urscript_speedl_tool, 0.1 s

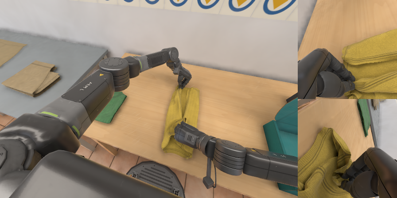R 144 524 190, 17 83 53, -94 -2 34, 0, tips 13 41 124, 18 54 126, 1 51 127, -13 49 122, -28 51 110. L 192 532 487, -4 99 -11, -100 -5 -6, 0, tips 14 -40 126, 21 -52 126, 3 -49 125, -13 -49 122, -28 -50 109. Base. Head 18 51. Camera 565, -1 80 59, 100 2 0

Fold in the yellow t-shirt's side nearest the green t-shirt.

speedl(in_tool([0.001, -0.002, 0.003, 0.02, 0.40, -0.01]), a=5) # right
rq_move(189) # right
set_thumb([-0.004, -0.152, 0.028]) # right
set_index([0.002, 0.102, 0.002]) # right
set_middle([-0.002, 0.074, 0.000]) # right
set_ring([0.004, 0.066, -0.004]) # right
set_little([0.008, 0.066, -0.004]) # right
speedl(in_tool([0.005, 0.001, 0.000, 0.02, -0.07, 0.05]), a=5) # left
rq_move(196) # left
set_thumb([-0.007, 0.153, 0.029]) # left
set_index([-0.001, -0.109, 0.006]) # left
set_middle([0.008, -0.082, 0.009]) # left
set_ring([0.004, -0.079, -0.004]) # left
set_little([0.012, -0.082, -0.004]) # left
set_base([0.000, 0.000, 0.00])
set_head([0.00, 0.00])
